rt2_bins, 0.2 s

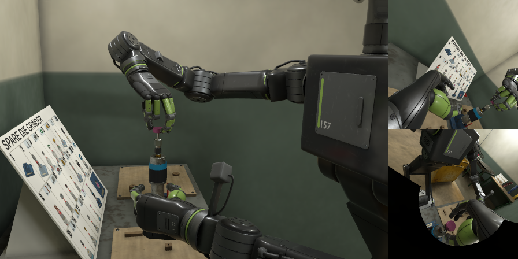R 434 -267 232, -2 0 -100, -49 87 1, 38, tips 15 20 124, 24 73 126, 7 74 125, -10 40 66, -22 39 59. L 498 -25 162, -18 -98 0, -98 18 0, 25, tips 15 -19 124, 15 -74 125, 7 -43 74, -10 -40 66, -21 -39 59. Base. Camera 651 617 415, -33 -92 -20, -94 33 2

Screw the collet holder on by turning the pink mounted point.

0 128 128 128 128 127 129 179 128 131 128 128 125 128 128 125 128 128 128 128 128 128 128 128 128 128 128 128 128 190 128 128 128 128 128 128 128 128 128 128 128 128 128 128 128 128 128 128
